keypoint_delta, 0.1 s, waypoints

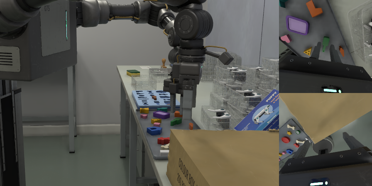R 130 248 926, 0 100 0, -22 0 -98, 110. L 156 395 1442, 0 100 0, 80 0 -60, 30. Camera 452, 0 22 98, 100 -2 0

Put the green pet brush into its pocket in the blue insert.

R500500500 L500515500500500500501500500
